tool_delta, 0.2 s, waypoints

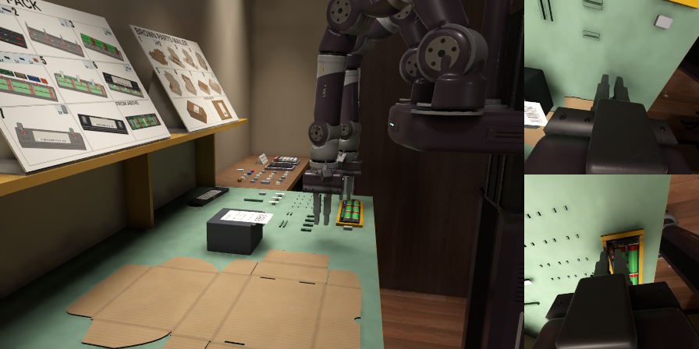R 277 349 1304, -1 100 0, 97 1 -23, 13. L 154 327 991, 0 100 0, 97 0 -24, 13. Base. Camera 384, 0 21 98, 100 -1 0

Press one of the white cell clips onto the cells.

R478398485500500422526 L500500500500500500500 B500500500
